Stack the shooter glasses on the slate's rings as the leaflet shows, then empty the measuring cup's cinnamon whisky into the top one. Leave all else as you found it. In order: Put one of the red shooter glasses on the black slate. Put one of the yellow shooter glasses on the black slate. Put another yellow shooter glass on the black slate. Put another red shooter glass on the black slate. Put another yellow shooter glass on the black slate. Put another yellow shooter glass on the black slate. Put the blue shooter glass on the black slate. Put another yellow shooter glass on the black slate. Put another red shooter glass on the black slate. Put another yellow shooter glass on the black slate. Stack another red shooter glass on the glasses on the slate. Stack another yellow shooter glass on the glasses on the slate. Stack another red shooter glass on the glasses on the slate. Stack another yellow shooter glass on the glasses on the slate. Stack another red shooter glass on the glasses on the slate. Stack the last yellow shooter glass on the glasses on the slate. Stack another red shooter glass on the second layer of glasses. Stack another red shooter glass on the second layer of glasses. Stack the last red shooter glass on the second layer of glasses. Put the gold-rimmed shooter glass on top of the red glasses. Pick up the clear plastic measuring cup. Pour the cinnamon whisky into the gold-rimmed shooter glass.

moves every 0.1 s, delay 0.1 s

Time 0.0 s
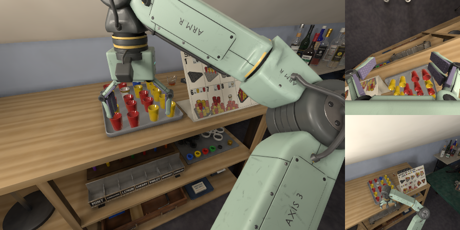C534 R480550326500600500400500500120e554532296 E500534

hold
R500498500
R500494500e500494500
R500488500e500488500
R500482500e500482500
R500478500e499479500
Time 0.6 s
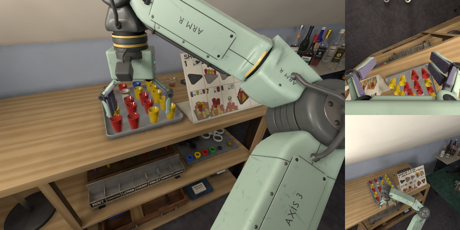C534 R480549327500600500400500500120e554533297 E500534

R500474500e499476500
R500475499e499476500
R500476500e499477500
R500480500e500479500
R500480500e500479500
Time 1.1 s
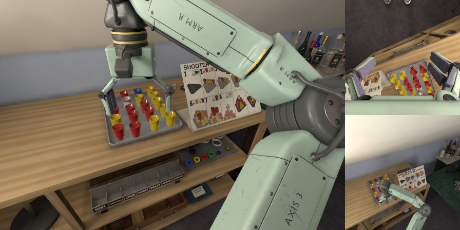C534 R480548326500600500400500500120e553531296 E500534

R500479500e500479500
R500480500e500480500
R500479500e500479500
R500478500e500478500
R500478500e500478500
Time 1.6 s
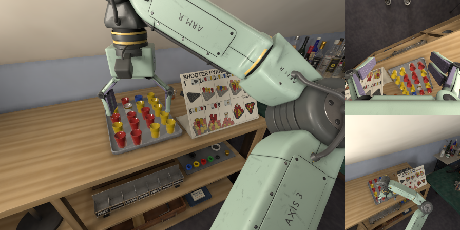C534 R480548326500600500400500500120e553532296 E500534

R500478500e500478500
R500479500e500479500
R500480500e500480500
R500480500e500480500
R500480500e500479500
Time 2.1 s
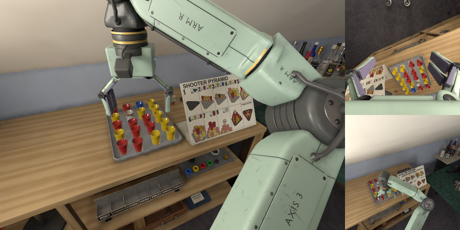C534 R480548326500600500400500500120e553532296 E500534

R500482500e501480500
R500485500e502482501
R500491500e502488501
R500497500
hold
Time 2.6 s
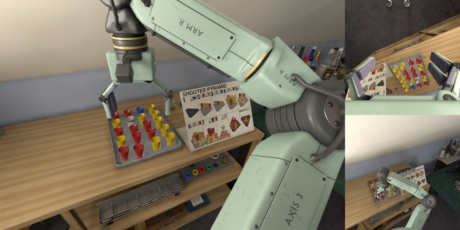C534 R480550326500600500400500500120e554532297 E500534

hold
hold
hold
R491503499498501505460
R482507498495503510460
R476509496493504513460
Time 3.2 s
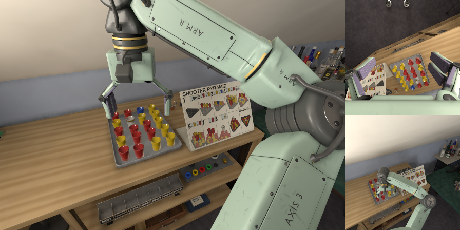C534 R479550326498600499400498500120e554533297 E500534

R473509494491505515460
R471508492490505516460
R471507492489505515460e502518509
R471504490487505515468e501517509
R471502489487505514500
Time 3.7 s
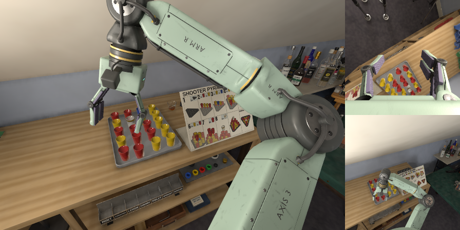C534 R465555323472595485404473511083e555541302 E500534

R473499488487505514500
R474497488486505513500
R476495488485504513500
R476493486484504512500
R478490486484503511500
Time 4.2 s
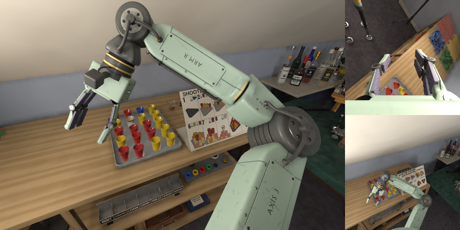C534 R452555318451581468413458526061e555551308 E500534

R479488485483503511500e498517507
R480486486483502511500
R482484486483502510500
R484482487482501510500
R486481486482501510500
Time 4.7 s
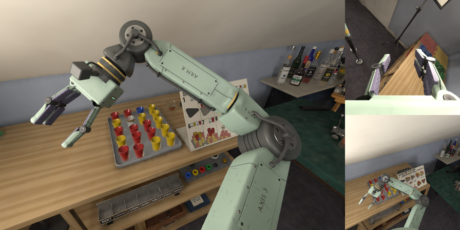C534 R441549310435558450424452544061e553560312 E500534

R488479487482500509500
R490477487482499508500
R492475488482499508500e494515506
R494474489482499509500e495517505
R496473490482498508500e493517506
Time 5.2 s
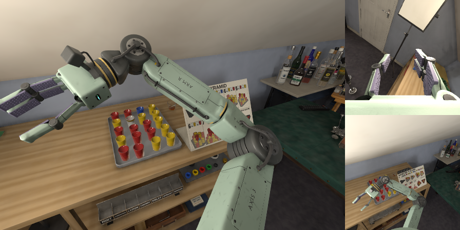C534 R434536302428525435432459560061e550569316 E500534

R498472491482497508500e491520507
R501471491482496508500e491520507
R504469492482495508500e490518506
R506468494482495508500
R508468496483495508500
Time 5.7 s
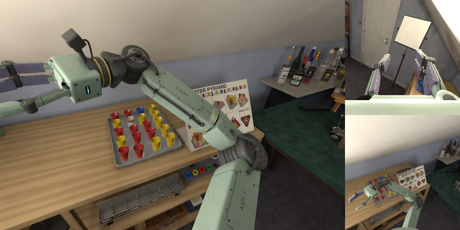C534 R433523298430496429433469567061e545579319 E500534

R510468496483494508500
R513466497483493508500
R516466498483493508500e489518504
R519466500483493508500e490517503
R521467502484492509500e487517504
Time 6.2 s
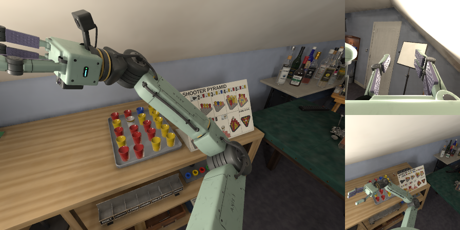C534 R440504296442462428428482567061e540588321 E500534

R524466503484491509500
R527468503485491509500
R530468504485491509500
R532469505485490510500
R535469507486490510500
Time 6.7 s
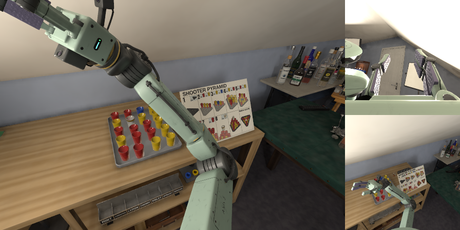C534 R453486297460435435421489560061e533596323 E500534

R539471508486489511500e480514503
R543472508487489511500e481515502
R546475508487488511500e477515502
R547477509488488511500e476514502
R550480509489488512500
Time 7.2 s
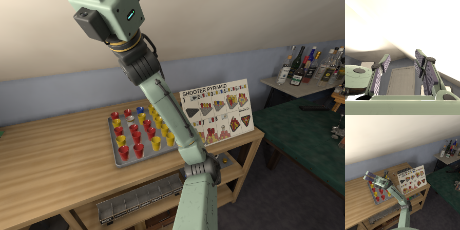C534 R473471301485416448412487546061e523603325 E500534

R552483509490488512500
R554487510491487512500
R553490510491488512500
R533495506495492508500e480504501
R512498502
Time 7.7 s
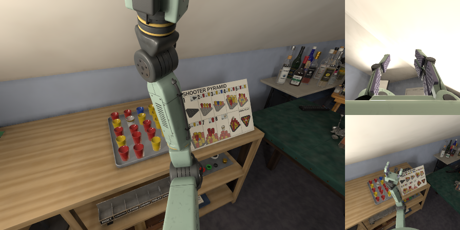C534 R500463306513408464408476530061e509608326 E500534

R502500500
hold
R504500500499499501500
R523499504497495505500
R544499507495490509500
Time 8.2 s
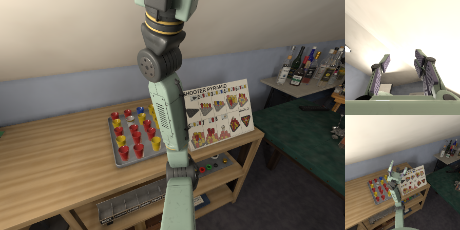C534 R504463307516408465408473527061e507609326 E500534

R555503509495487512500
R557507510496486513500e465499500
R555513511497486513500
R555517512497486513500
R552522513498486513500
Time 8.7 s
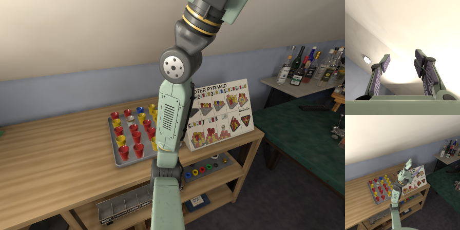C534 R530465312540411478410457510061e492609326 E500534

R548526513500486514500
R546532515501486515500e456488492
R543536517501486515500e455485490
R537540518501486515500e461489489
R531542519502487515500e479501491
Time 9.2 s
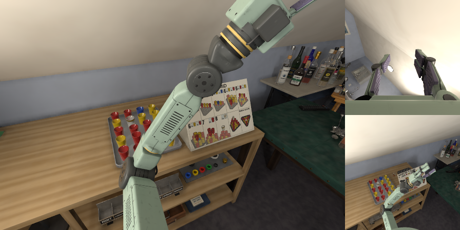C534 R555479319564423492423437489061e470604322 E500534

R525544521503487516500e488509492
R521545522503487516500
R514545522503487516500
R509545522503487515500
R503547523503488516500
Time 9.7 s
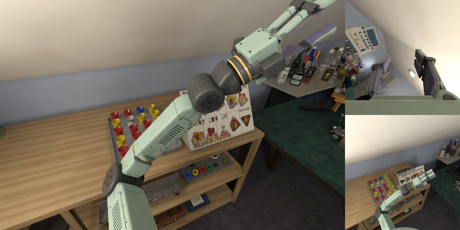C534 R567500329580441505444422472061e461607317 E500534

R499547523503488516500
R494545523504488516500
R490545523504488516500
R485543522503489516500
R482543521503489516500e474500478
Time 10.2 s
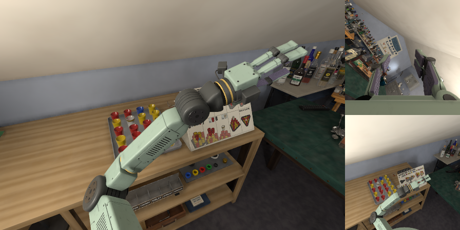C534 R566526342591466523479413456061e450611308 E500534

R479540519504490516500
R475539518504490517500
R472538517503489517500
R469537516503489517500
R467534515504490517500e475491474
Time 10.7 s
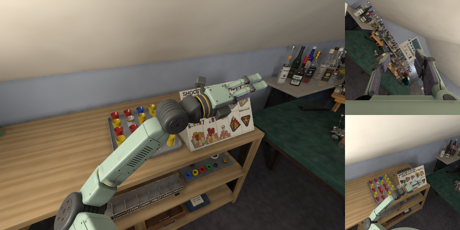C534 R554548352591490540513415449061e437612296 E500534

R466532512503491517500e473484472
R463531511503491518500e474484471
R462529509503491518500e478486472
R460528507503492518500
R460526505502492518500
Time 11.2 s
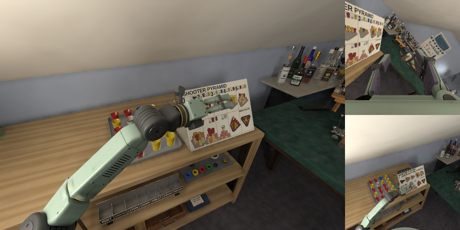C534 R536565359582514555547428449061e424607281 E500534

R459524502502493518500
R457523500502493519500
R457522498501494519500
R456521497500494519500
R455519494500494519500
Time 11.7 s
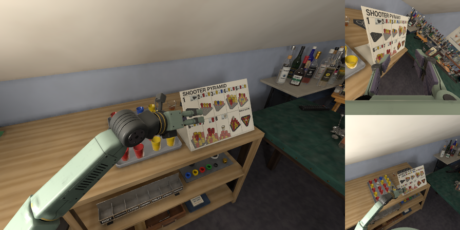C534 R514578359566536566573450454061e416601266 E500534

R456518492499495519500
R455517489499495519500
R455516487498496519500
R455515485497496519500
R457514484496496519500
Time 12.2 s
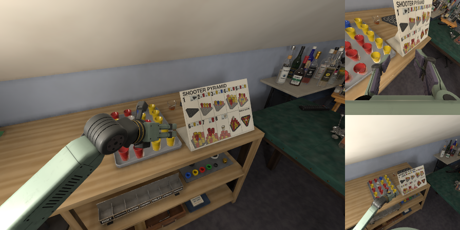C534 R490587354544556570590478462061e411594249 E500534

R463512484496497516500
R468510486496498514500
R482505491
R493502497499499503500
hold
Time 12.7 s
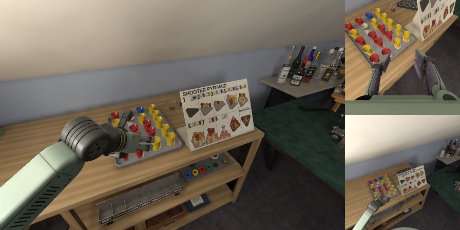C534 R472593347525568569594500466061e410587237 E500534

hold
hold
B502498501
B506494504
R501500500 B511489507
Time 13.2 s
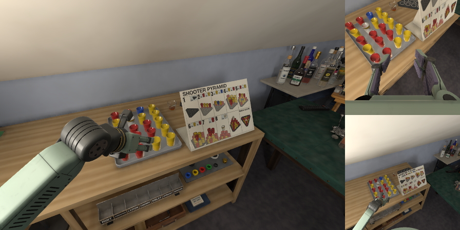C534 R472593347524569569594500467061e410587237 E500534

B516485510
B520480512
B524476515
B529473517
B532470519
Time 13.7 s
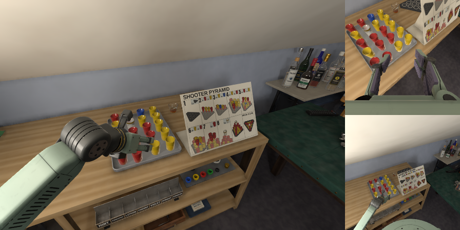C534 R472593347524569569594500467061e410587237 E500534

B535467522
B538464524
B541462525
B544459527
B545457528
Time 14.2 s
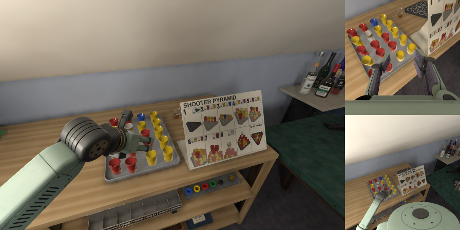C534 R472593347524569569594500467061e412587238 E500534

B545457528
B546456528
B547456529
B547456528
B546457528
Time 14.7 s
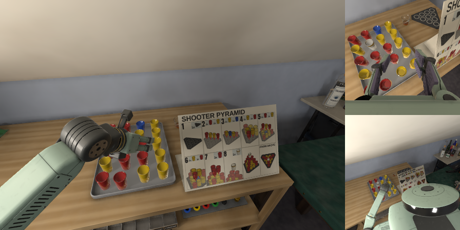C534 R472593347524569569594500467061e410587237 E500534

B544458527
B544459527
B542460526
B539463524
B536466522
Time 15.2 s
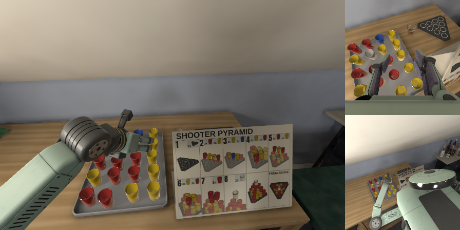C534 R472593347524569568594500467061e410587236 E500534

B533469520
B530472518
B526475516
B521480513
B516484511
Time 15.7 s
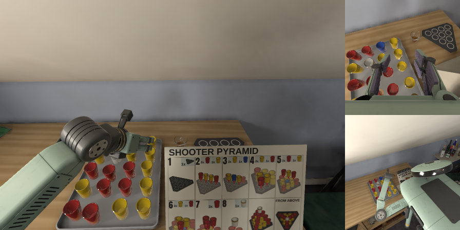C534 R472593347524569568594500467061e411587237 E500534

B512488508
B507492505
hold
hold
hold
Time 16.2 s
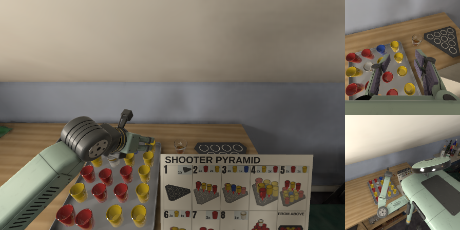C534 R472593347524569569594500467061e410587237 E500534

E507508
E524527
E543549
E551557
E540544
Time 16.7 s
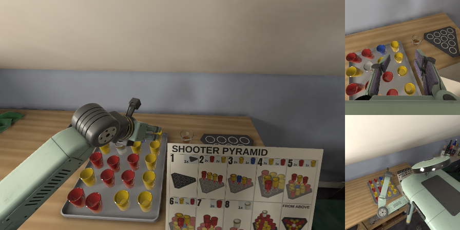C539 R481591350529569567592500460061e411585244 E504539

hold
hold
hold
hold
hold
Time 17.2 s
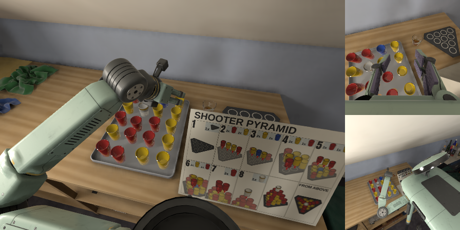C548 R499587354538569562585500448061e415581259 E512548

hold
R496502499498500501500
R491505498495500503500
R485509496492501505500
R479512495489502507500
R472516493487502508500
R466520492485502510500
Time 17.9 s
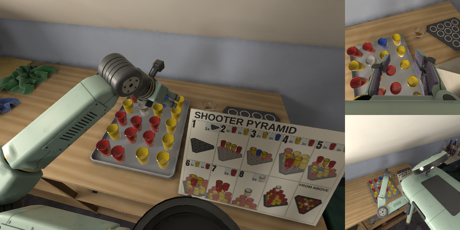C548 R493590352534577554585500447061e415577258 E512548

R463521491485500510500
R462521491484497510500
R461521490484494510500
R460522489485494509500
R462521488488495508500
